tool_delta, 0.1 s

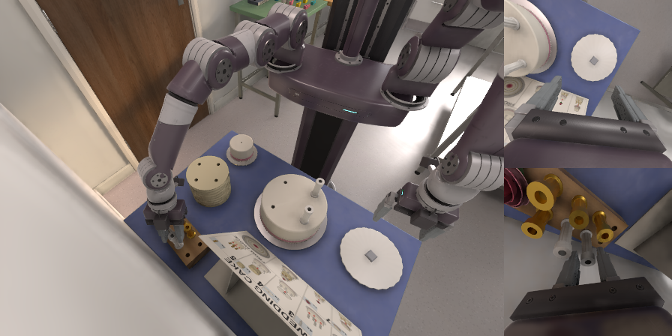R -224 648 236, 0 94 -33, 100 0 0, 34. L 355 519 219, 0 100 -1, 88 0 -47, 94. Base. Camera 765, 0 80 60, 100 0 0

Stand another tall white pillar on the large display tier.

R500500500500500500485 L500500500 B500500500
